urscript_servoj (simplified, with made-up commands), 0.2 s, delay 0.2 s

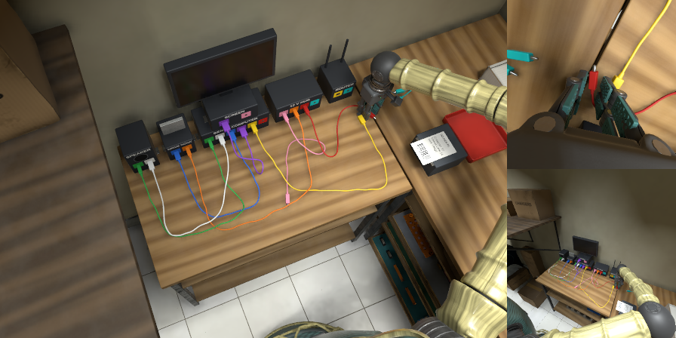R joints 120 55 40 92 -72 -66 -165, 774 -474 20, -1 0 -100, -18 98 0, 25. Torso joints 534. Camera 206 136 1320, 36 -13 -92, -36 -93 -1
servoj([2.0973, 0.9554, 0.6949, 1.5984, -1.2561, -1.1552, -2.8774])
rq_move(198)
set_torso([0.534])

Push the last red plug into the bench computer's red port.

servoj([2.0930, 0.9528, 0.6948, 1.5950, -1.2560, -1.1491, -2.8751])
rq_move(255)
